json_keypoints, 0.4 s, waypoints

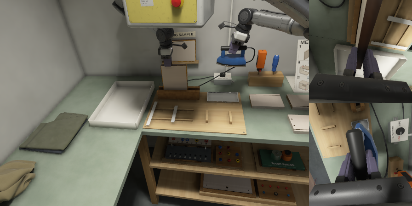R 315 -200 305, -8 34 -94, 98 22 0, 25. L 241 138 235, 0 0 -100, -98 -22 0, 17. Base. Camera -798 -334 778, 70 41 -58, 42 -90 -13
{"right": {"points": [324.6, -240.9, 417.5, 293.6, -205.3, 305.0, 337.3, -195.5, 304.9]}, "left": {"points": [240.3, 138.2, 354.7, 222.6, 134.0, 234.7, 258.7, 142.0, 234.7]}, "base": [0.0, 0.0, 0.000]}

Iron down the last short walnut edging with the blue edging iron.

{"right": {"points": [324.6, -241.0, 419.8, 306.0, -202.8, 307.1, 325.5, -198.5, 307.1]}, "left": {"points": [240.1, 138.3, 354.9, 214.2, 132.3, 234.8, 266.8, 143.9, 235.0]}, "base": [-0.1, 0.0, 0.000]}
